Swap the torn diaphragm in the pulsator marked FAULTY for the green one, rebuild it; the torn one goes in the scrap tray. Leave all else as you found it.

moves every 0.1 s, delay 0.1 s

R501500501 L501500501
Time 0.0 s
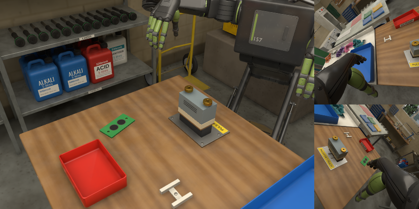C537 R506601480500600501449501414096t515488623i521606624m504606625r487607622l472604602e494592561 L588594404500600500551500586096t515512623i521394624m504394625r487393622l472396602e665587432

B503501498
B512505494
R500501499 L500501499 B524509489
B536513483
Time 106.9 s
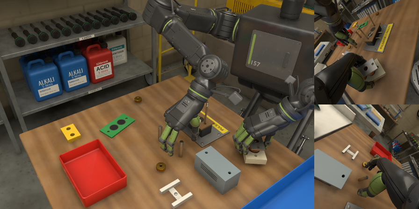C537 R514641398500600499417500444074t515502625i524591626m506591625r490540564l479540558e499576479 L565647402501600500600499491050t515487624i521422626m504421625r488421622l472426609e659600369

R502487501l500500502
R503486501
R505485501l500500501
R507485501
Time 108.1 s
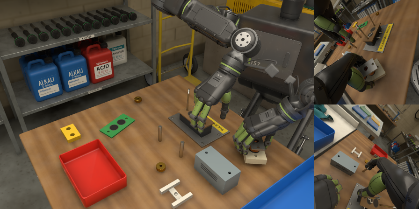C537 R535627407500600499417499444074t515502625i524591626m507591626r490540566l478539560e506565479 L565647402501600500600499491050t515487624i521422626m504421625r488421622l472426609e659599369

R499507533
R495509531
R491513530
R489516527
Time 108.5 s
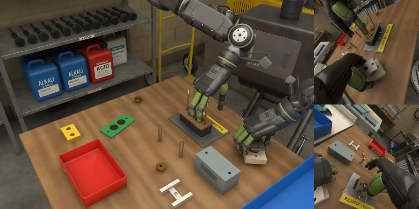C537 R533631421500600499417499444074t515502625i524591626m507591626r490540566l478539560e500565487 L565647403501600500600499491050t515487624i521422626m504421625r488421622l472426609e659600369

R491519519
R495521511
R497521506
R498518504
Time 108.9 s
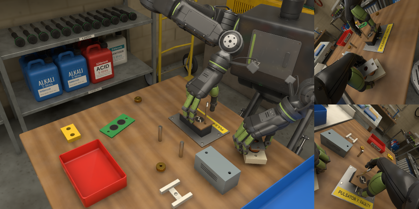C537 R530639427500600499417500444074t515502625i524591626m507591626r490540566l478539560e496570490 L565647403501600500600499491050t515487624i521422626m504421625r488421622l472426609e659600369

R499514502
R500510501
R501506501
hold
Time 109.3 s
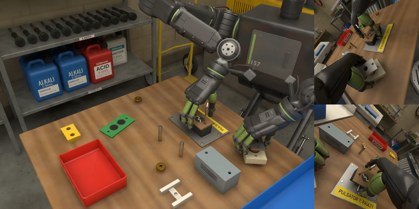C537 R530644427500600499417500444074t515502625i524591626m507591626r490540566l478539560e496572489 L565647403501600500600499491050t515487624i521422626m504421625r488421622l472426609e659600369

hold
hold
hold
hold
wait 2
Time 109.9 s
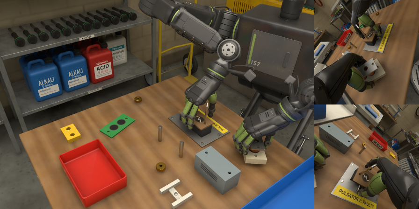C537 R530643427500600499417500444074t515502625i524591626m507591626r490540566l478539560e496572489 L565647403501600500600499491050t515487624i521422626m504421625r488421622l472426609e659600369

Rt500503500i500496500m500495500 Lt502470494m501510498r499505499
hold
Rt500503500i500496500m500495500
Rt500503500i500496500m500495500
Rt500503500i500496500m500495500
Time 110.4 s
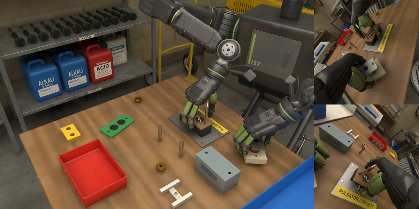C537 R530643427500600499417500444066t515505625i524587626m507586626r490540566l478539560e496572489 L565647403501600500600499491050t516487625i521422626m504422625r487422622l472426609e659600369

Rt500503500i500496500m500495500
Rt500503500i500495500m500495500
Rt500503500i500495500m500495500
R500501501t500503500i500495500m500500499
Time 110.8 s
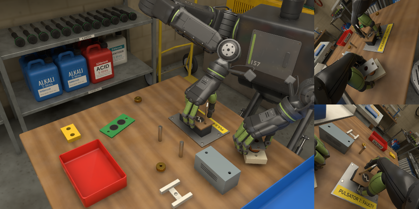C537 R530643427500600499417500444058t515508625i524582626m507581626r490540566l478539560e496572489 L565647403501600500600499491050t516487625i521422626m504422625r487422622l472426609e659600369

Rt500504500i499500500
Rt500504500i500501500m500501500
Rt500504500 Lt500470494r501504499
Rt500504500
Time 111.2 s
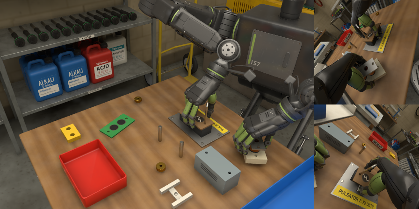C537 R530644427500600499417500444054t515512625i524582626m507582626r490540566l478539560e496572489 L565647403501600500600499491050t516487625i521422626m504422625r487422622l472426609e659600369

Ri500497499m500497499
Rt501510499i499493500m499494499r500500498l501500498
Rt501515498i499491499m499492498r500500497
R500499500l501500497
R500493501t501516498i499490499m500491499r500500497
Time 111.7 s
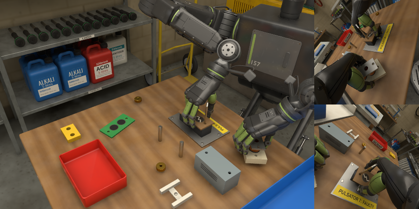C537 R530644427500600499417500444051t515514625i524580625m506581625r491540563l479539558e496572489 L565647403501600500600499491050t516487625i521422626m504422625r488422622l472426609e659600369

R500485501r500500497l500500498
R500477501l500500498
R500471500m500492498r500500497l500500498e505483510
R501469501
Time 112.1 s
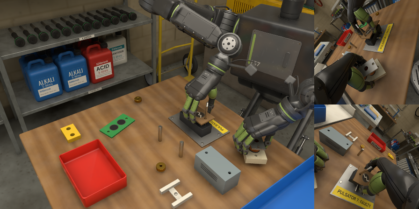C537 R530636427500600499417500444051t515514625i523580625m506580626r491540560l479540555e497567493 L565647403501600500600499491050t516487625i521422626m504422625r488422622l472426609e659600369

R501469501r499501497l500501498
R500470501
R498469500
R489470493r500501499l500501498
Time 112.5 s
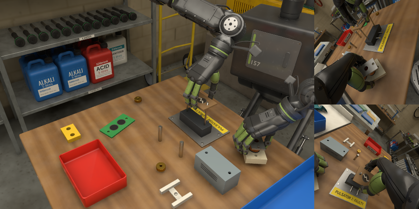C537 R530622427500600499417500444051t515514625i523580625m506580625r490541558l478541553e499561497 L565647403501600500600499491050t516487625i521422626m504422625r488422622l472426609e659600369

R477473485499500501500
R466481478499500503500 Lt499470494m500509498
R459490474498500504500t501517497r500501499
R456497473497501504500e496507498
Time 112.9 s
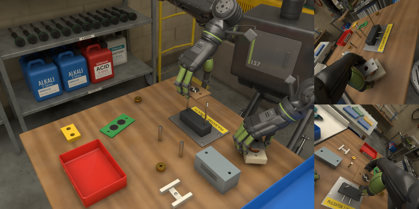C537 R519612419498600499417497444051t515514625i523580625m506580625r490542557l478541551e498562498 L565647403501600500600499491050t515487625i521422626m504422625r488422622l472426609e659600369

R456501472497501504500e497508495
R457504472497500504500e497511492
R457508472497500504500e496513490
R457510472497500504500e497513488
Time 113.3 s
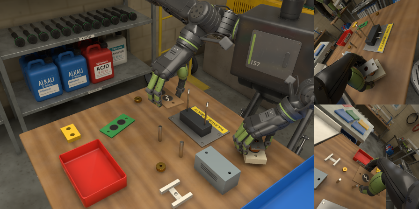C537 R499612407493600495417491445051t515514624i523580625m506580625r490542556l478541551e496567495 L565647403501600500600499491050t514487625i521422626m504422625r488421622l472426609e659600369

R457512472497500504500
R458513473497500504500
R458515473497500504500
R459518473497500504500
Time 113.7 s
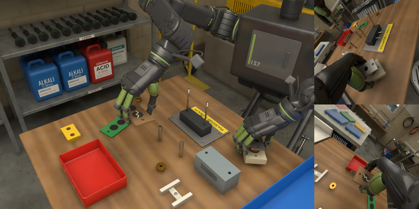C537 R480617395488599492417486445051t515514624i523580625m506580625r490542556l478541551e496573488 L565647403501600500600499491050t514487625i521422626m504422625r488421622l472426609e659600369

R460521474497500504500
R462524475497500505500 Lt501470494r500504500
R466528477497501504500
R474530482497500503500
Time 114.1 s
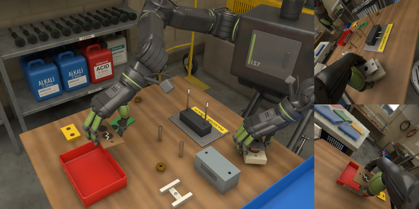C537 R462626383483598489418479446051t515514624i523580625m506580625r490542556l478541551e498583478 L565647402501600500600499491050t514487625i521422626m504422625r488421622l472426609e659600369

R483529488
R492523494
R498517498
R501509500
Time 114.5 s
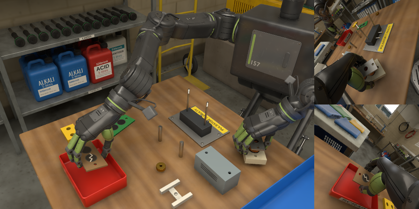C537 R455637379481597487419477447051t515514624i523580625m506580625r490542556l478541551e498590474 L565647402501600500600499491050t514487625i521422626m504422626r488421622l472426609e659600369

R501503501
R501501501 Lt502470494
hold
hold
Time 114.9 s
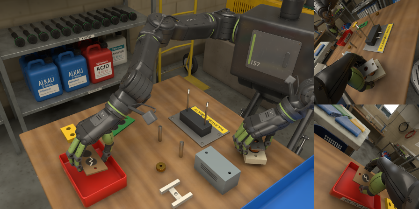C537 R455639378481597487419477447051t515514624i523580625m506580625r490542556l478541551e498590474 L565647402501600500600499491050t515487625i521422626m504422625r488421622l472426609e659600369

hold
R501506499
R501513497
R501521497500499500500
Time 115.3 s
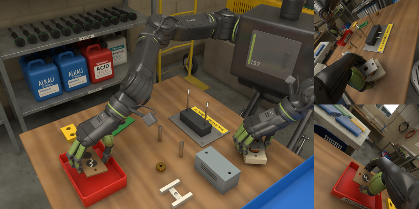C537 R455641378481597487419477447051t515514624i523580625m506580625r490542556l478541551e499592473 L565647402501600500600499491050t515487625i521422626m504422625r488421622l472426609e659600369

R500524499
R500522501
R500515501
R501507501
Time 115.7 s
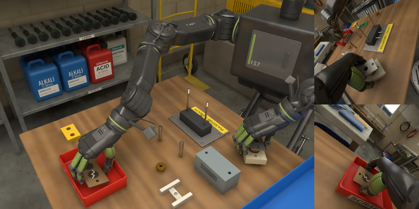C537 R455649377481597486419477446051t514514624i523580625m506580625r490542556l478541551e499596472 L565647403501600500600499491050t515487625i521422626m504422625r488421622l472426609e659600369

hold
R500506501
hold
Rt501512499i500493499m500493499r500501500
R500506501500500501500t500504500i500498500m500498500
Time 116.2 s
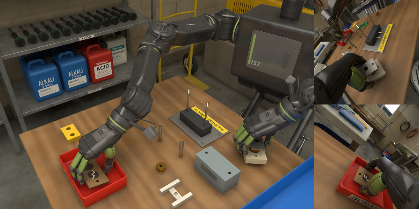C537 R456649377481597486419477446051t514514624i524580625m506580625r490542556l478541551e499596472 L565647403501600500600499491050t515487625i521422626m504422625r488421622l472426609e659600369

R500505501t500499500i500501500m500501500r500499500
Rt500497500i500503500m500503500r500499500
Rt500495500i500504500m500504500
hold
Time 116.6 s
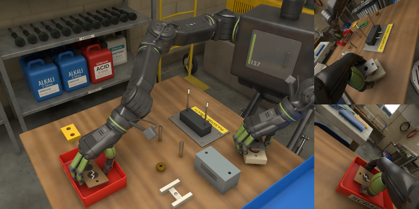C537 R456649377481597486419477446054t514514624i524584625m507583626r490542556l478541551e499596472 L565647403501600500600499491050t515487625i521422626m504422625r488421622l472426609e659600369

R500504501t500494500
R499503501t500493500
R500501501t500492500m500503499
R500496501t500492500
